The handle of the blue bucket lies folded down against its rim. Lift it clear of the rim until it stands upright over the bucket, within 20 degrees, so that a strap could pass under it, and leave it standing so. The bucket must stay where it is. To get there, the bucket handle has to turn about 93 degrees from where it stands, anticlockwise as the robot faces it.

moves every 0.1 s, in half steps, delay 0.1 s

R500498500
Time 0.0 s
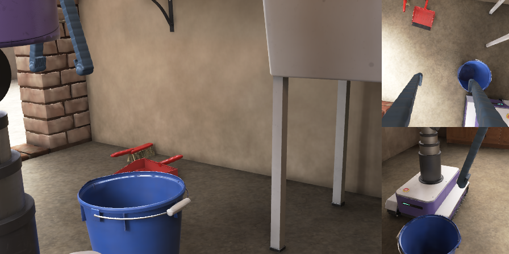C513 R408542612500600500575500434190e411338567

R508500493500504500500
R519504483500510500494
R538512468500518500500
R554520454500524500495
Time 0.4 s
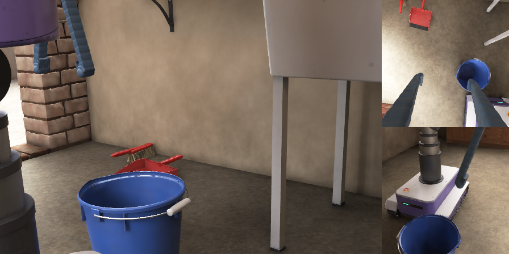C513 R411543609500600500571500430184e413338567

R566526446500530500500
R572530439500534500494
R574532438499534498500
R574534438499534498496
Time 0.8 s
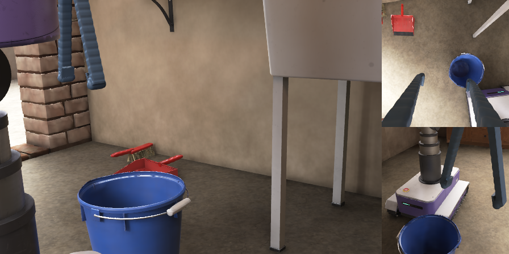C513 R426550597499600501553501415173e424339568

R571534437499534498500
R570536438499534498495
R568538440497534499500
R571540442498534501494
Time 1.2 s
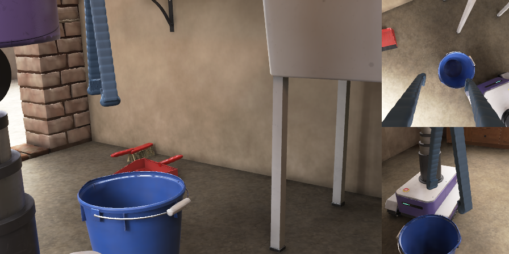C513 R442558584500600501530501404164e438344568

R570540444500534500500
R566542446500532500500
R566544447500532500496
R566548446499534498500
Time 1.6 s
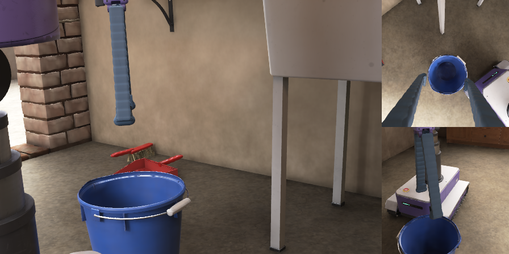C513 R457568572500600500505500400154e454353567

R566550446499536498494
R564554446499534498500
R562558447499534498495
R559560450501534497500
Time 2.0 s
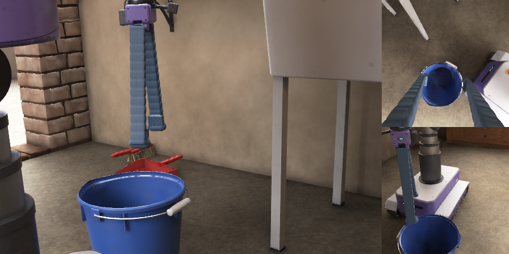C513 R472580560499600500479499402144e471365563

R553560452501534497496
R548560456501532497500
R543556466499526498497
R534548471499522498500
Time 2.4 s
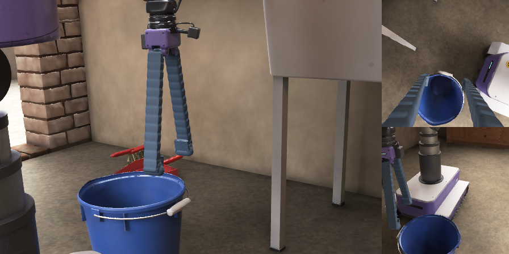C513 R484594550499600500455500411136e486379557

R524536479501518497500
R516526484501512497500
R510514492501508497500
hold
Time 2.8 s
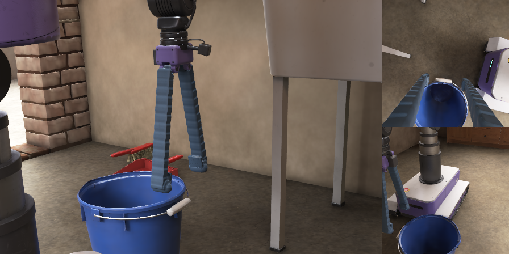C513 R489602546499600500445500417136e493388553

R500498500499500498500
hold
hold
hold
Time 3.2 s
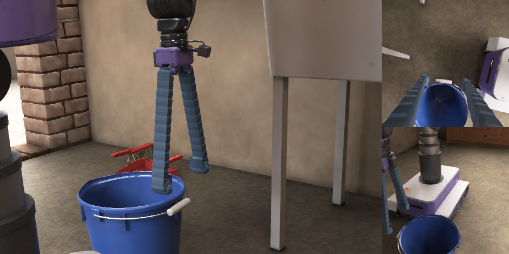C513 R489603546500600500444500417136e493389553

hold
hold
R497494499
hold
R500494500
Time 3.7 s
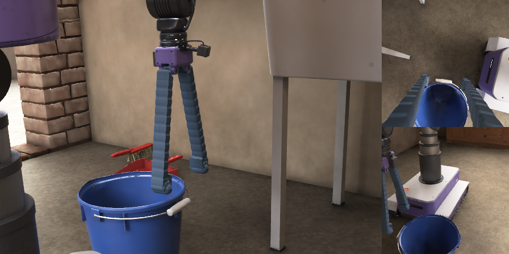C513 R489602546500600500444500417136e493389553

hold
hold
R500530506
R501562510
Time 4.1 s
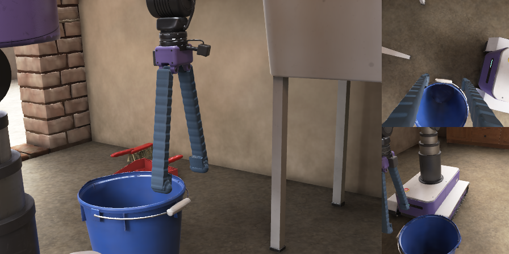C513 R489603546500600500444500417136e493388553

R501580508502498499500
R500576506
R499562503
R501542502
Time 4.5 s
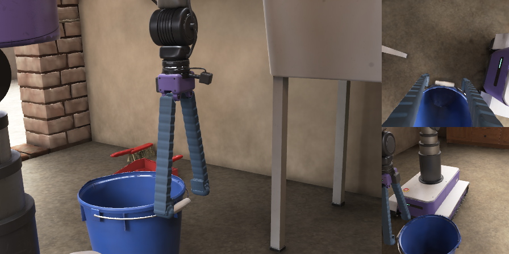C513 R489620548500600499445499416136e491404552

R500518500
hold
hold
R499498498500498500460
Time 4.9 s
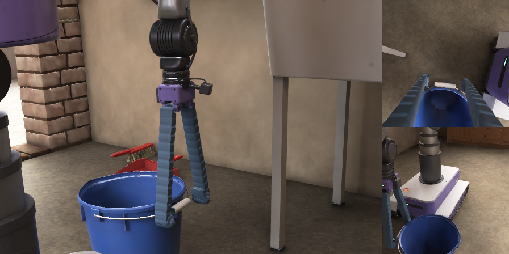C513 R489624548500600500445500416136e491410551

R499498498500498500460
R500496500500500500460
R500496500500502500478
hold
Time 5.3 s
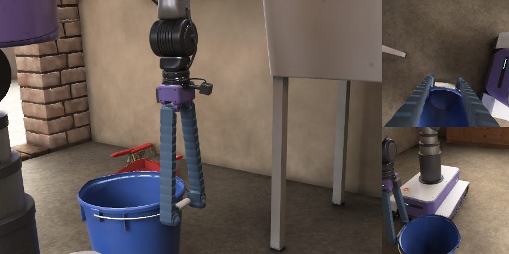C513 R489624548500600500445500416091e491410551

hold
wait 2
R500480500
R498458501
R495434504
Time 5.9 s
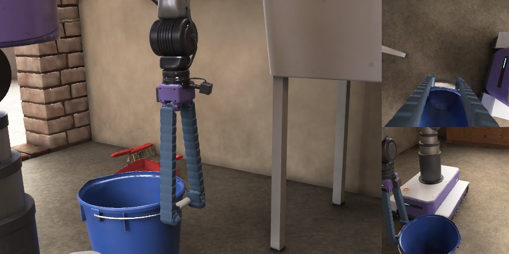C513 R489623548500600500445500416090e491409551

R488420508
R479414514
R470416519
R462420524500498500500
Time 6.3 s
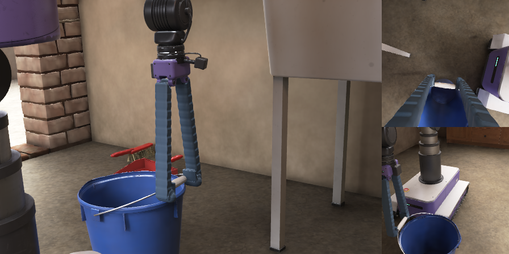C513 R487607550500600501445501417091e489393555

R455428528500498500504
R449438535
R445448536
R444462534
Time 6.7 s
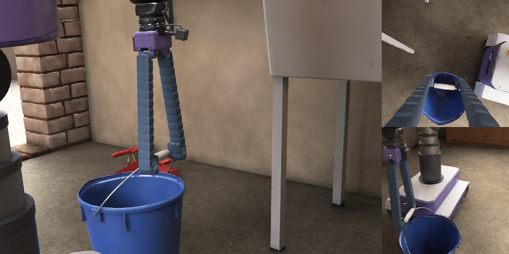C513 R477592556502600501446501416095e478378561

R448472533
R455482528
R464488525
R473494520
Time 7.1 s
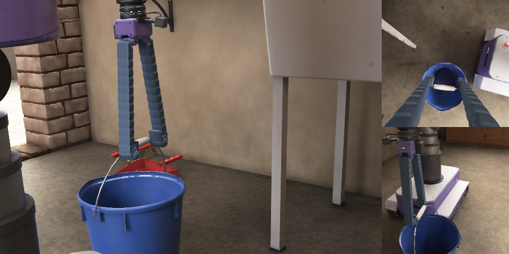C513 R466586563501600500446501416095e465372566

R481496513
R491496505501500502500
hold
hold
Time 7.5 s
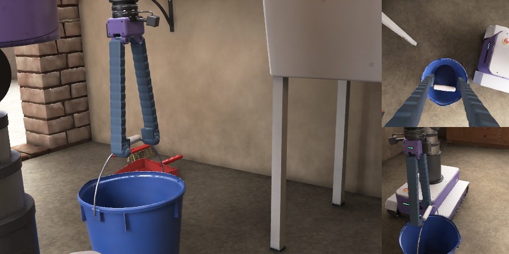C513 R461585566501600500446500416095e461372567

R499498498
hold
hold
R508478493500500500512
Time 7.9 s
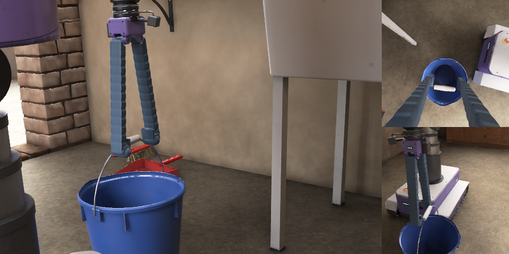C513 R462586566500600500446500416095e461372567

R517454488500500500533
R523430486
R523416486500500500523
R521408486
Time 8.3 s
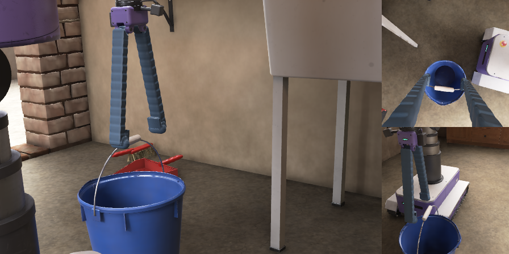C513 R465577564500600501446501416128e465363565

R517410488498500501517
R511426490
R506446494
R502470499
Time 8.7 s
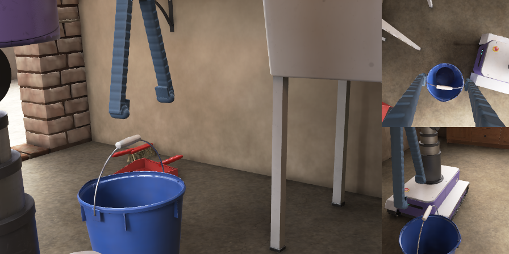C513 R468559561500600502446501416160e468345561

R499488498
R500496500
hold
hold
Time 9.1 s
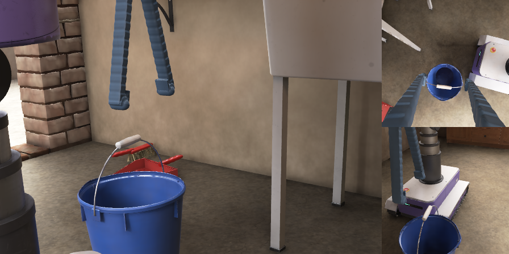C513 R469556561500600501446501416160e468342560

hold
hold
hold
hold
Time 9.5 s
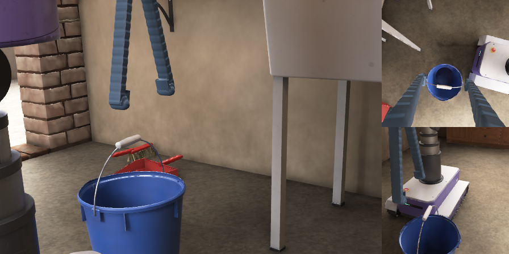C513 R469555561500600500446500416160e468342560

hold
hold
hold
hold
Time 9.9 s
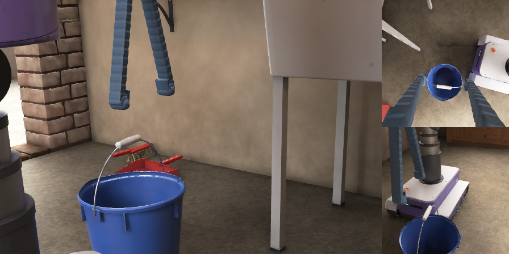C513 R469555561500600500446500416160e468342560

done
